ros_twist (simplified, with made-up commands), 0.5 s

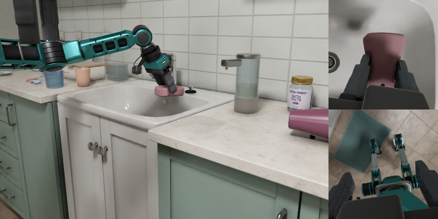R 347 1 1126, 0 0 -100, 0 -100 0, 94. L 582 581 917, 41 24 -88, 57 -82 5, 40. Camera 536 -560 1145, 3 96 -26, 100 -3 -1

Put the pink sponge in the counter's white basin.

right_twist: {linear: {x: 0.000, y: 0.000, z: 0.000}, angular: {x: 0.00, y: 0.00, z: 0.00}}
right_gripper: {position: 0.094}
left_twist: {linear: {x: -0.017, y: 0.060, z: -0.183}, angular: {x: -0.01, y: 0.02, z: 0.00}}
left_gripper: {position: 0.038}
